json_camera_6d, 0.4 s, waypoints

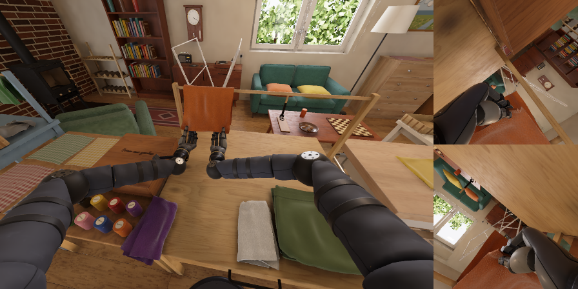R 32 -66 702, 8 -97 23, 6 24 97, 0, tips 15 40 125, 22 52 126, 4 50 125, -13 48 122, -27 49 109. L -151 -79 725, 8 -97 23, -6 -24 -97, 0, tips 14 -44 125, 22 -55 127, 2 -53 127, -12 -48 122, -28 -49 109. Base. Head 0 41. Camera 1438, 0 -75 -66
{"right": {"position": [0.032, -0.066, 0.702], "rotation": [0.995, 0.059, -0.076, 0.060, 0.238, 0.969], "gripper": 0.000, "thumb": [0.015, 0.040, 0.125], "index": [0.022, 0.052, 0.126], "middle": [0.004, 0.050, 0.125], "ring": [-0.013, 0.048, 0.122], "little": [-0.027, 0.049, 0.109]}, "left": {"position": [-0.151, -0.079, 0.725], "rotation": [-0.995, -0.066, 0.076, -0.058, -0.237, -0.970], "gripper": 0.000, "thumb": [0.014, -0.044, 0.125], "index": [0.022, -0.055, 0.127], "middle": [0.002, -0.053, 0.127], "ring": [-0.012, -0.048, 0.122], "little": [-0.028, -0.049, 0.109]}, "base": [0.000, 0.000, 0.000], "head": [0.000, 0.722]}

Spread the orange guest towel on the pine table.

{"right": {"position": [0.031, -0.061, 0.674], "rotation": [0.996, 0.052, -0.069, 0.054, 0.254, 0.966], "gripper": 0.000, "thumb": [0.020, 0.079, 0.104], "index": [0.018, 0.028, 0.115], "middle": [0.005, 0.041, 0.120], "ring": [-0.013, 0.047, 0.122], "little": [-0.027, 0.049, 0.109]}, "left": {"position": [-0.153, -0.075, 0.693], "rotation": [-0.996, -0.059, 0.070, -0.052, -0.254, -0.966], "gripper": 0.000, "thumb": [0.020, -0.085, 0.104], "index": [0.019, -0.030, 0.116], "middle": [0.005, -0.039, 0.119], "ring": [-0.012, -0.048, 0.122], "little": [-0.028, -0.048, 0.109]}, "base": [0.000, 0.000, 0.000], "head": [0.000, 0.722]}
